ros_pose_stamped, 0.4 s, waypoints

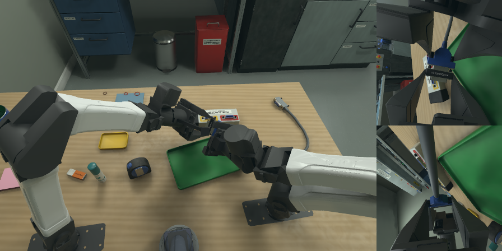R 299 -181 86, 87 29 -40, -48 39 -78, 53. L 326 -139 93, 27 -75 -60, -49 42 -76, 59. Camera -86 -11 639, 61 -9 -79, -15 -99 0
right_pose: {position: {x: 0.2991, y: -0.1815, z: 0.0858}, orientation: {x: -0.519, y: 0.655, z: -0.189, w: 0.515}}
right_gripper: {position: 0.0530}
left_pose: {position: {x: 0.3258, y: -0.1388, z: 0.0926}, orientation: {x: -0.296, y: 0.843, z: -0.448, w: 0.005}}
left_gripper: {position: 0.0591}

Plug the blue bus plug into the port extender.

right_pose: {position: {x: 0.3028, y: -0.1826, z: 0.0898}, orientation: {x: -0.517, y: 0.650, z: -0.198, w: 0.521}}
right_gripper: {position: 0.0430}
left_pose: {position: {x: 0.3295, y: -0.1398, z: 0.0968}, orientation: {x: -0.292, y: 0.840, z: -0.456, w: 0.010}}
left_gripper: {position: 0.0491}
